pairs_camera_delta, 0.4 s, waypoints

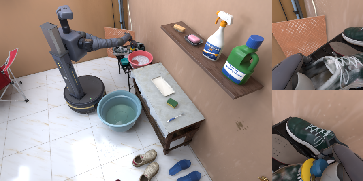R -48 -582 2164, -17 64 75, 86 -28 43, 21, tips 15 29 123, 24 65 124, 5 66 124, -10 43 56, -22 42 51. L -255 -557 2196, 47 59 66, -3 76 -65, 67, tips 15 -8 125, 20 -90 126, 4 -90 125, -13 -89 122, -27 -87 110. Base. Camera 1847, -1 -65 -76

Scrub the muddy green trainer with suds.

R: position x=-35 y=-6 z=-5 rotation rx=+0.0 ry=+0.3 rz=-0.2 grip=-15 thumb thumb_x=+2 thumb_y=+24 thumb_z=-8 index index_x=-3 index_y=-14 index_z=-4 middle middle_x=+0 middle_y=-13 middle_z=-6 ring ring_x=+0 ring_y=+0 ring_z=+0 little little_x=+1 little_y=+0 little_z=+0 | L: position x=+0 y=+0 z=+0 rotation rx=-0.1 ry=+0.0 rz=+0.0 grip=-15 thumb thumb_x=+2 thumb_y=-41 thumb_z=-9 index index_x=+0 index_y=+20 index_z=+0 middle middle_x=+1 middle_y=+14 middle_z=-1 ring ring_x=+0 ring_y=+7 ring_z=+0 little little_x=+0 little_y=-1 little_z=+0 | base forward=+0 left=+0 turn_left=+0.0
